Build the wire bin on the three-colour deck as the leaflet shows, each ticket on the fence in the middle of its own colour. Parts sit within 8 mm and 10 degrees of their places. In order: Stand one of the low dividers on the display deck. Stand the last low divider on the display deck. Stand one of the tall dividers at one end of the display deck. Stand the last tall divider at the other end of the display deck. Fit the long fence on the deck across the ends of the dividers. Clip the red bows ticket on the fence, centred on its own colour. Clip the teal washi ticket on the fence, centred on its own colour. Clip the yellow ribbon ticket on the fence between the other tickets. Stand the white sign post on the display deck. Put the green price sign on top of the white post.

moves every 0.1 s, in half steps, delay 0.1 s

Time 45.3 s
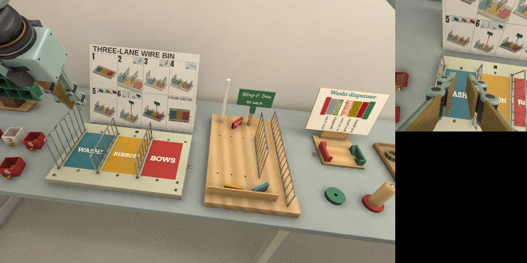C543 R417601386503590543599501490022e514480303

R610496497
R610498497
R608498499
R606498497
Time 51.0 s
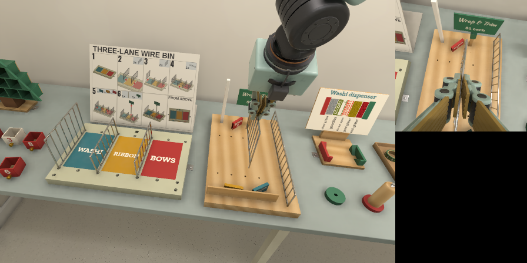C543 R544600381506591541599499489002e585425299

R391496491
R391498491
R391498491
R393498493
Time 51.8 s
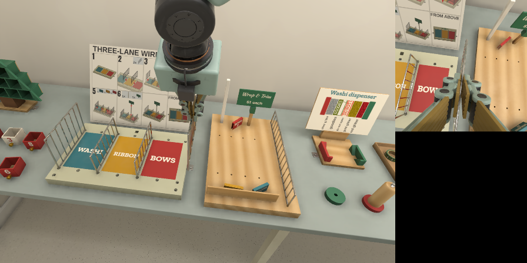C543 R498600376507591541599498489002e559436297

R482540502
R496532500
R502518500
hold
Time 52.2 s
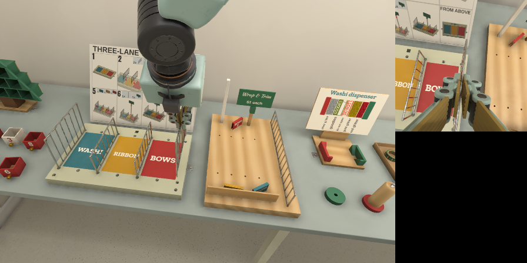C543 R492608376505591542599499489002e553441299

hold
hold
R500512500
R500526500
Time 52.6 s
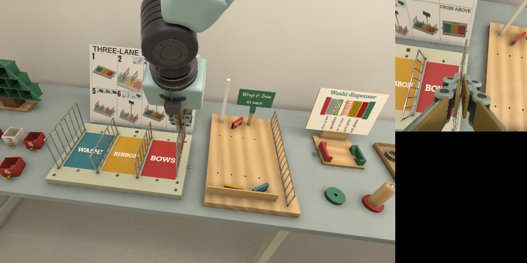C543 R493609376505591542599500489002e553441300

R500530500
R502524498
R502520498
R500522500
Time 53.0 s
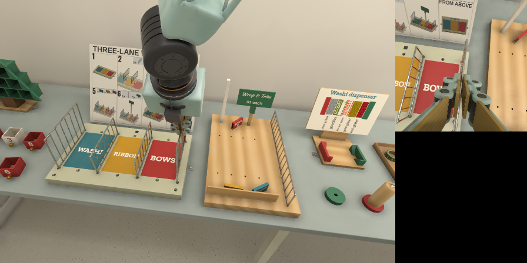C543 R493614376505591542599500489002e550444302

R500520500
R500518500
R500510500
hold
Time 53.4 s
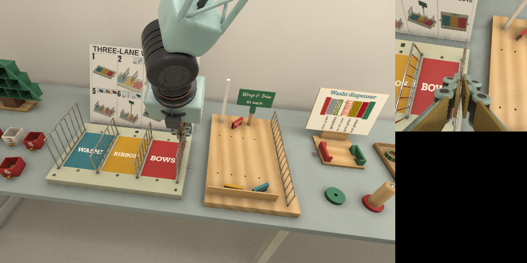C543 R493619376505591542599500489002e547447303

hold
R500500500500500500512
hold
hold
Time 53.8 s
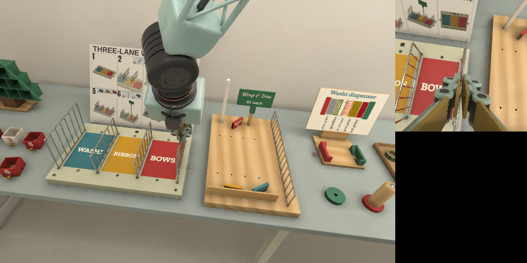C543 R493619376505591542599500489006e547447303

hold
hold
hold
hold
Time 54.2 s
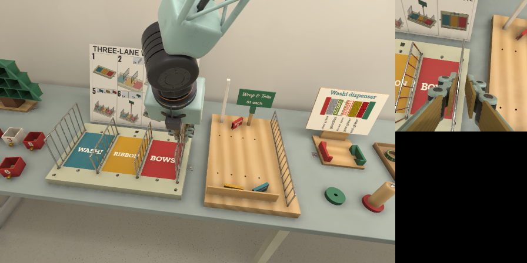C543 R493619376505591542599500489018e547447303

R500488500
R500470500
R502444500498500500500
R508428501498500500503
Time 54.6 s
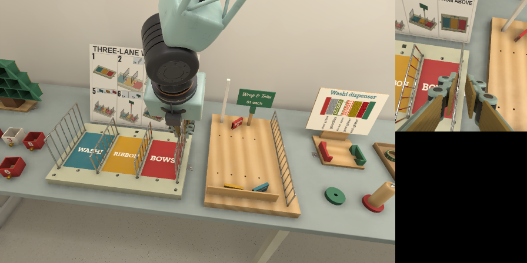C543 R493615376505591542599500489018e549445302

R534436503498500500500
R563458505498500500500
R587488507496500500500
R601508507
